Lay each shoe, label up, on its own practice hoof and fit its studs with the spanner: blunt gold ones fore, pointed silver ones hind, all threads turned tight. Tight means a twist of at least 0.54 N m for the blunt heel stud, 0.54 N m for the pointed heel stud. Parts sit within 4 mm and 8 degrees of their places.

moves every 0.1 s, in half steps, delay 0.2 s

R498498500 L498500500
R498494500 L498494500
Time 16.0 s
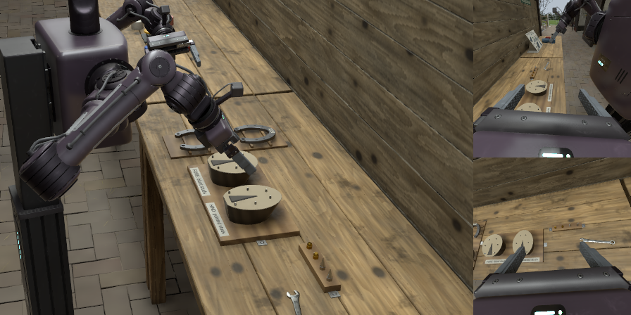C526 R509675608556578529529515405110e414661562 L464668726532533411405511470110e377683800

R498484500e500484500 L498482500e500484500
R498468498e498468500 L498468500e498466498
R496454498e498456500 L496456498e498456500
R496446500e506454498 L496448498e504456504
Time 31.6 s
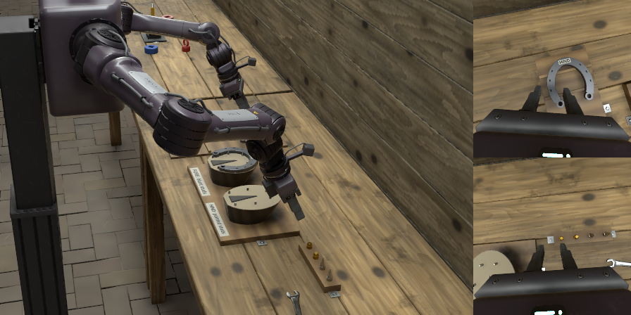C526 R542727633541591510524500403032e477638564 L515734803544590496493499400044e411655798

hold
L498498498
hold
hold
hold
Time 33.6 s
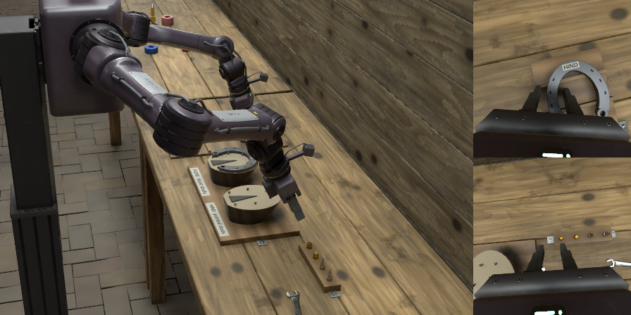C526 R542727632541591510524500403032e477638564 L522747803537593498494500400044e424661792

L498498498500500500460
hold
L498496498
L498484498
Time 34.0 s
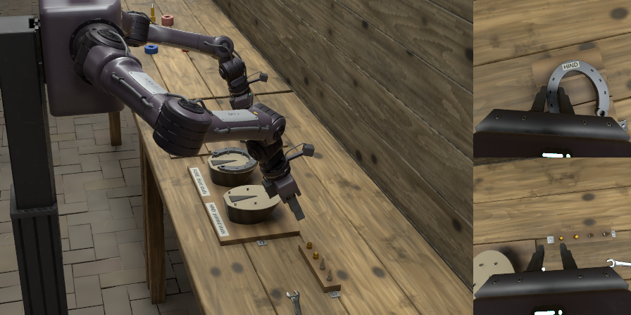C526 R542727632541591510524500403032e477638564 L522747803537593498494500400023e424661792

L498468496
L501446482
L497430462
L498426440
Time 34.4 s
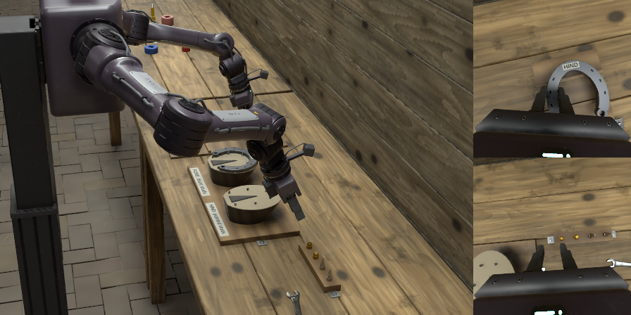C526 R543727633541591510524500403032e477638564 L522745803537593498494500400023e424661793

L496430420
L495444408
L497454402
L498468396
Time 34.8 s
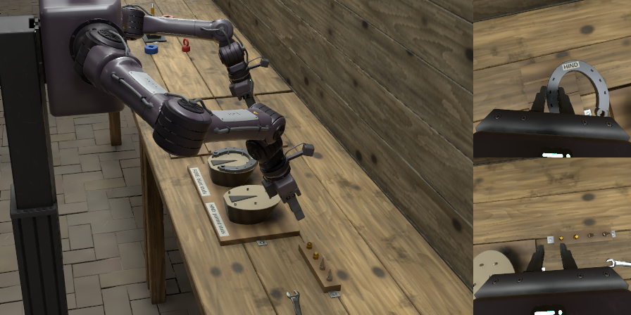C526 R542727632541591510524500403032e477638564 L521729789537593499494501400023e421658796

L496480394
L496488392
L496492394
L494494394
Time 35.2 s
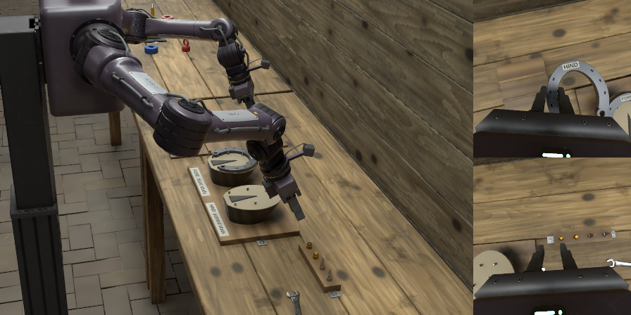C526 R543727632541591510524500403032e477638564 L521723766537593499495501400022e424660793

L494494392
L496494392496500498500e550512464
L496494392e558490472
L494492394e566474473
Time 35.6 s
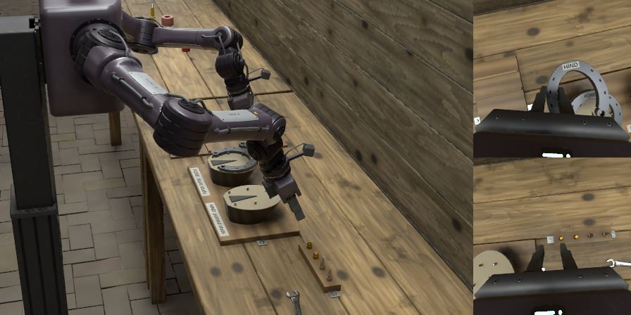C526 R543727632541591510524500403032e477638564 L520723745537593499495501400022e432665787

L494492394498502500500e572470467
L494494394e575466456
L494494394e576462448
L494494394e574460442
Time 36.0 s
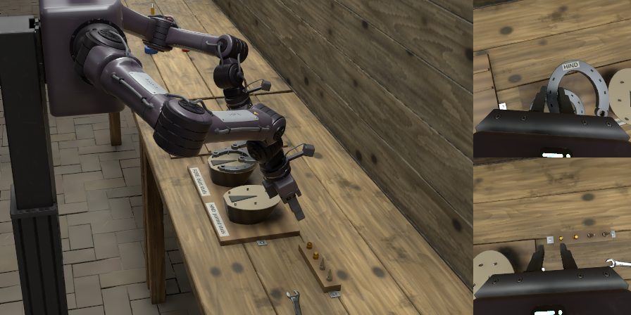C526 R543727632541591510524500403032e477638564 L519722719537593498494500400022e446661780

L492496396e569458435
L493502406e551480432
L494508420e533502433
L494516440
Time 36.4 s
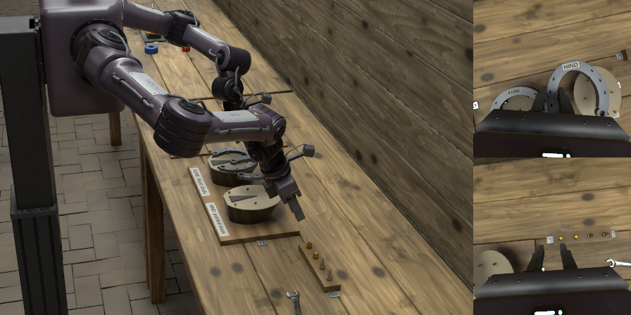C526 R543727632541591510524500403032e477638564 L519723695537593498494501400022e462652767

L495516460
L495510480
L495504490
L496500496
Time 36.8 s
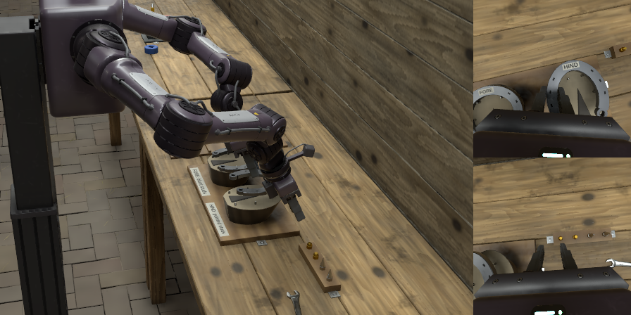C526 R543727632541591510524500403032e477638564 L518727683537593498494500400022e468653755

hold
hold
hold
hold
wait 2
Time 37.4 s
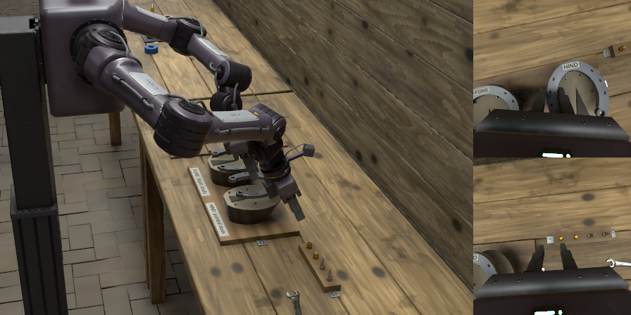C526 R543727632541591510524500403032e477638564 L518727683537593498494500400022e468654754

hold
hold
L496496502
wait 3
L498502494
L497508488498498498500
L495512488
L497512492498498498500
L498512496
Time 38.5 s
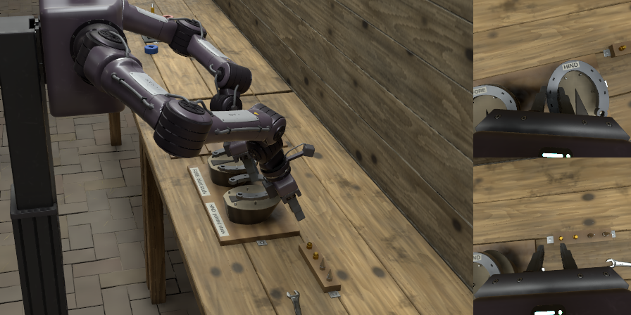C526 R543727632541591510524500403032e477638564 L518729681537593498495500400022e468655753

L496512500
L496508500498500500500
L496506502
hold
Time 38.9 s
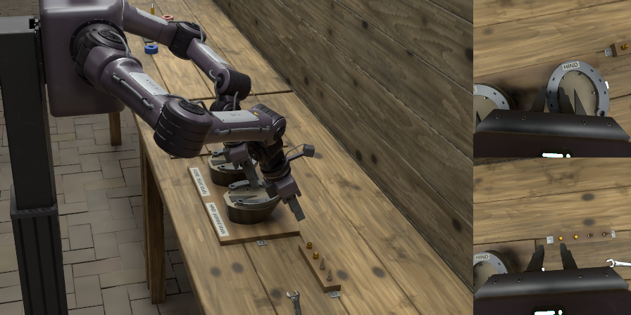C526 R543727632541591510524500403032e477638564 L518732680538593498496500400023e467656752

hold
L496502502500500500521
hold
hold
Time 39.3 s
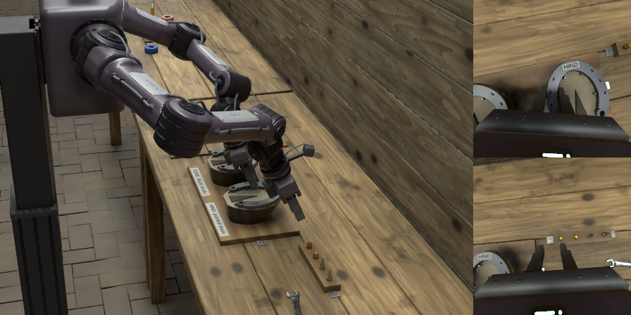C526 R543727632541591510524500403032e477638564 L518734680538593498496500400023e467657752

hold
hold
hold
R498498498500500502500 L496498496
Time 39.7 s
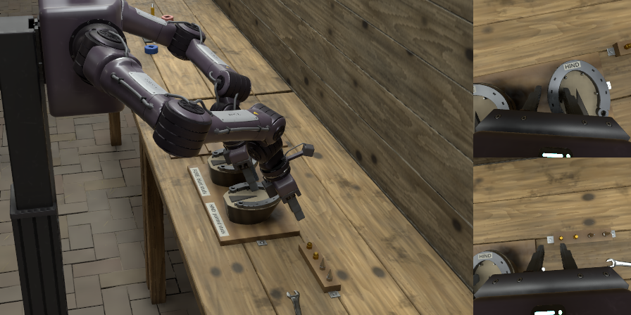C526 R542727632541591510525500403032e477638564 L518734681538593498496500400043e467657752

R498502498499500508500 L496488496
R500504498495500514500 L494472502
R504508500495498516500e530500528 L491456513
R508514497495498518500 L488446525500498500500e507468518
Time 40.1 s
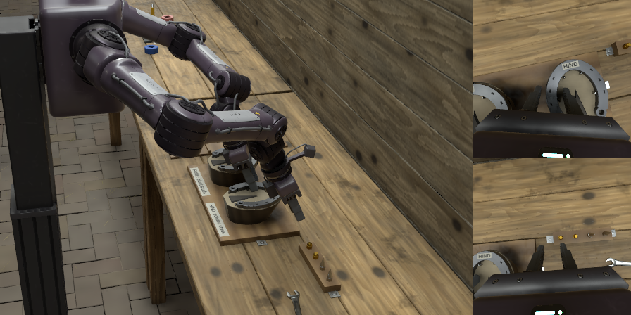C526 R543728632538592510524500403032e478638564 L518733680537593498496500400044e467657751

R512518495493500519500 L483454547500494498500e505452540
R514518493493500519500 L477472570500494498500e496444556
R516520493495500518500 L474484588500494500500e485440571
R514520493495500518500 L471488598500492500500e468458579
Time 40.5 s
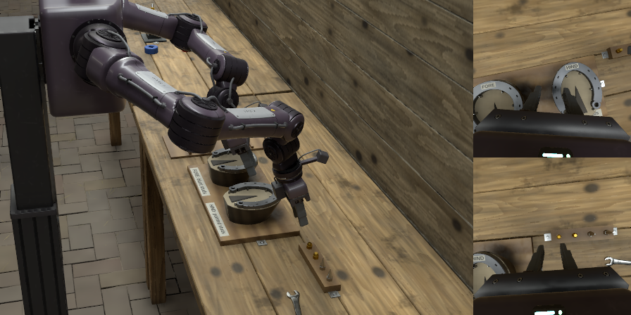C526 R545731631525597507525500403032e484639570 L516723685538592499498500400044e468650757

R512522493495498516500 L469488603500492500500e452476582
R510522493495500516500 L470488605500494500500
R508524493495500516500 L471488602502494498500
R504522496495500514500 L471490602502494498500
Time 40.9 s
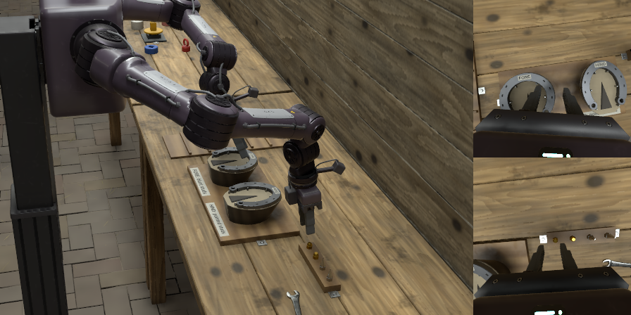C526 R549736629511599503526500403032e490641578 L510720706539592501503500400044e461640775

R500522498497500508500 L471490602500492500500
R498520500498500504500 L471488602500492500500
R496518500 L471488600500494498500
R498516500 L471490600500494498500
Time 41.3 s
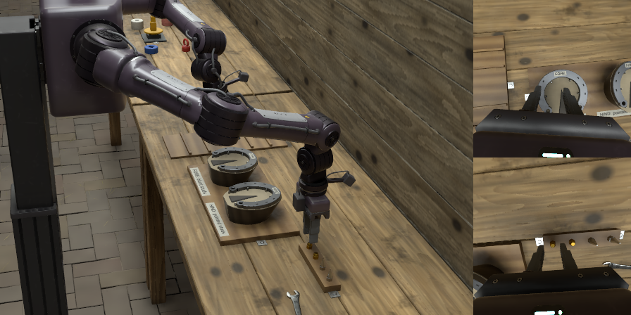C526 R550742628501600500526500403032e494643586 L505718729539592503508500400044e444637792

R498514498 L471490602502492498500
R498510498 L471490602502492500500
R498506500 L471490602500494500500
L473488600500494498500
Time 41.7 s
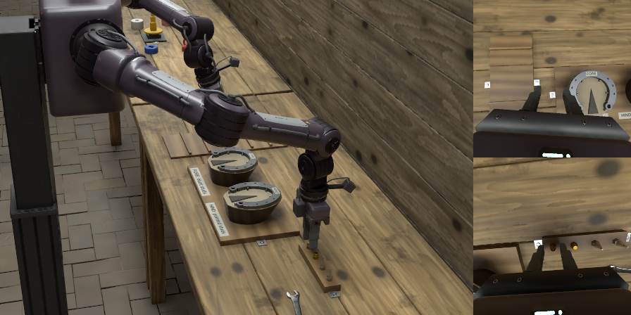C526 R550746628500600500526500403032e495645588 L499716751540591505514500401044e423633802

R498500500 L475488592500494498500
L476490580500494498500
L480494562502492498500
L487494543502492500500
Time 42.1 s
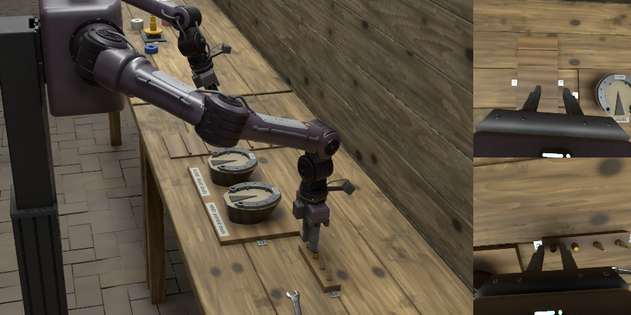C526 R550747628500600500526500403032e495646589 L493713773541591507518499402044e403630805

L494496527500492500500
L497498514500494498500
R498498498 L496498504
hold
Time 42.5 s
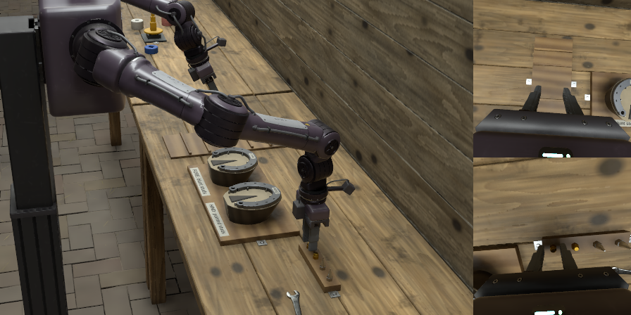C526 R550747628500600500526500403032e495646589 L490712784541591509523500403044e395628805

hold
hold
hold
hold
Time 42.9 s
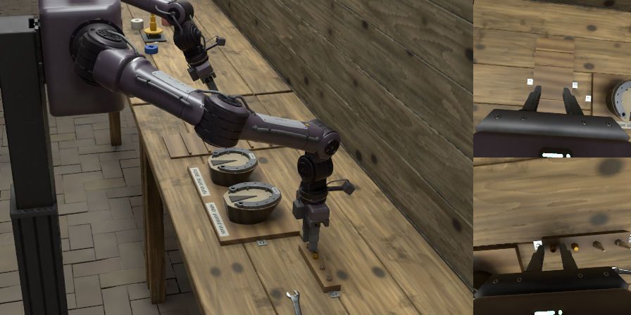C526 R550747628500600500526500403032e495646589 L490712785541591510525499403044e394628805

hold
L500498496
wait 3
R496502496500500500468
R494504494
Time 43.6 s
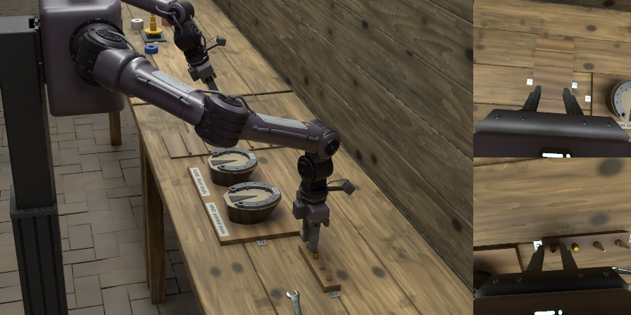C526 R550747628500600500526500403032e495646589 L490712784541591510525499403044e395628805

R496504496
hold
hold
hold
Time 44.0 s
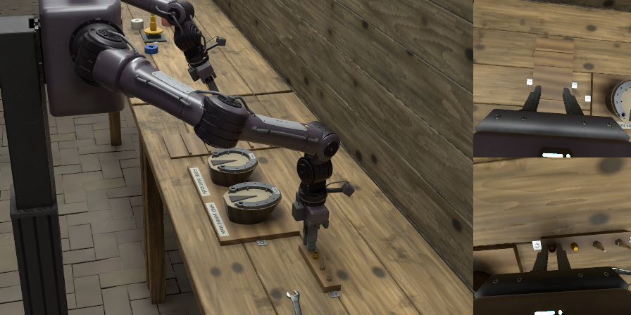C526 R550748627500600500526500403012e495646589 L490712784541591510525499403044e395628805

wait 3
R498496498
R498486498
R496472500500498500500
R489452511500488500500
R482438523500476500500
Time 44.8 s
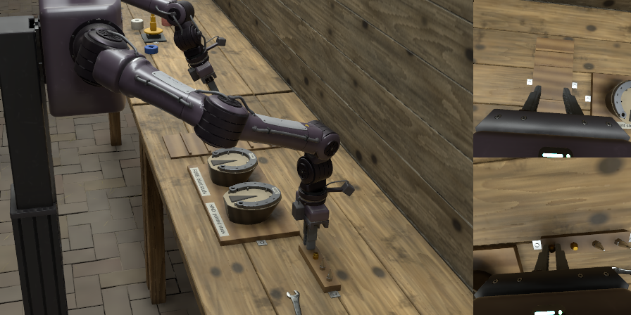C526 R550747627500600500526500403012e495646588 L490712784541591510525499403044e395628805

R471430542500470500500
R462428557500468500500e513464507
R457438569500468500500e522452522
R452454578500468502500e525448534
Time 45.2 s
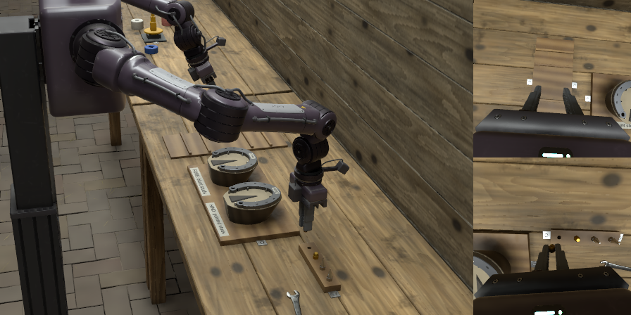C526 R546734633500600500540500409012e495640585 L490712784541591510525499403044e395628805

R446470582500468502500e525462544
R444484584500468500500e524472550 L498500498
R444494584500470500500e522476557
R444496586500468500500
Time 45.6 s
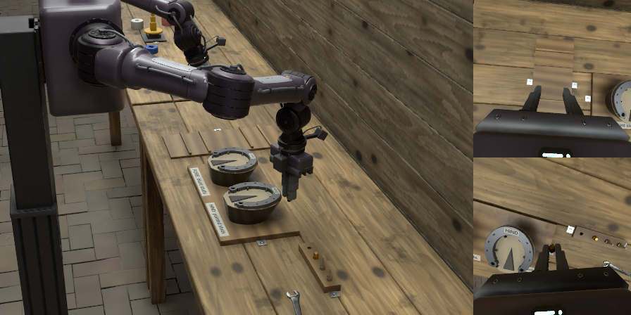C526 R538724647500600500559500419012e499630591 L490712785541591510525499403044e395628805

R442498586500468500500
R442498586500468502500
R444498586502468502500e514486577
R444498586502468500500e510478583
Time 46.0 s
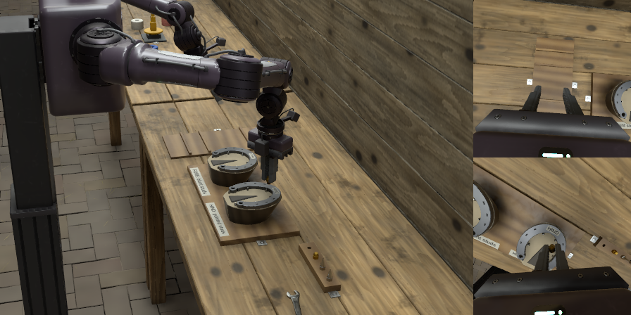C526 R524723670500600499579499439012e504627604 L490713785541591510525499403044e395628805

R444496584500468500500e504490586
R444496584500468500500e499482590
R446496584502468500500e491480593
R446496584502468500500
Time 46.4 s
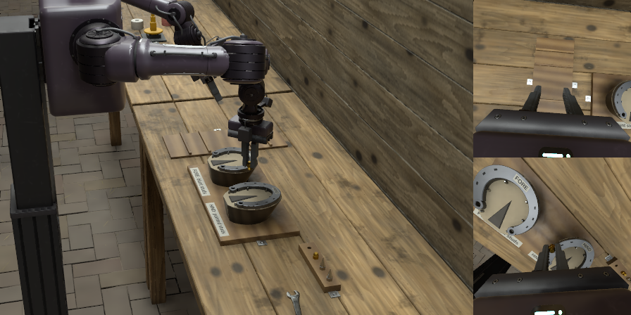C526 R512723689500600499592500460012e506625621 L490713785541591510525499403044e395628805

R444498584500468500500
R446500584500468500500
R450504578502468500500
R457512563502470500500
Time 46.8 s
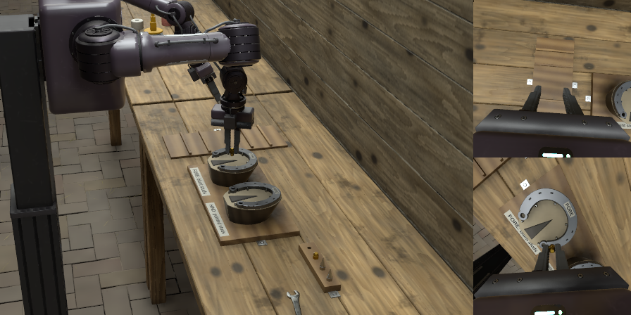C526 R500722709500600499599500484012e503622641 L490713785541591510525499403044e395627805

R469522542500476500500
R482526523500484500500
R491518511502492500500
R496510504502496500500e497520508
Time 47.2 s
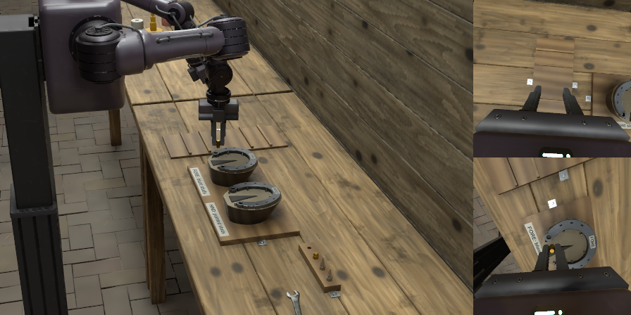C526 R491725724500600499600500506012e497624656 L490713785541591510525499403044e395627805

hold
R498500496
hold
hold
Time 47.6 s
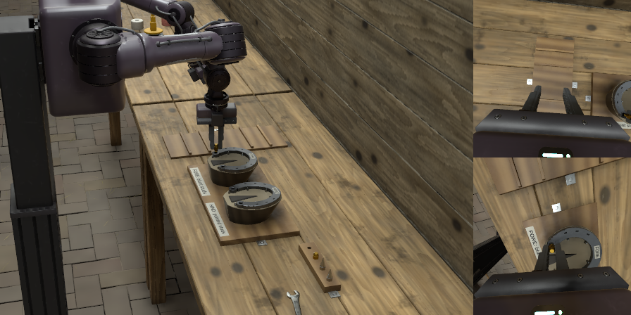C526 R490729726500600500599500510012e496628658 L490713784541591510525499403044e395628805

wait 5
R498498496
hold
hold
R498504496
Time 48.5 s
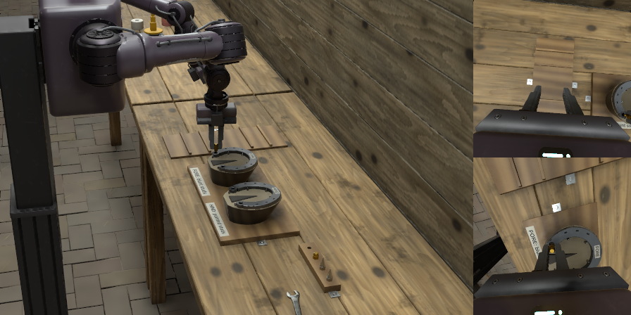C526 R490729725500600500599500510012e496628658 L490713785541591510525499403044e395628805

R496510496500500498500
R496512498
R498510498
R498512496
R498510496
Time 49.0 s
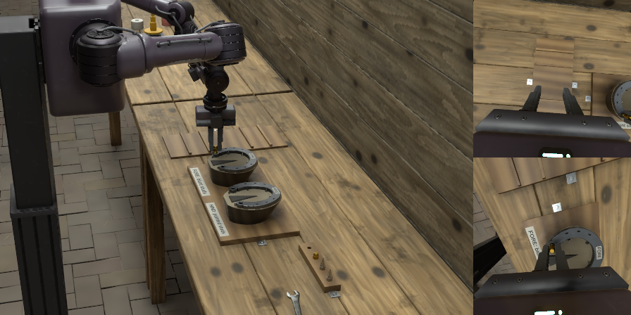C526 R490730726501600500599499510012e496629659 L490712785541591510525499403044e395628805

hold
hold
hold
R498508496
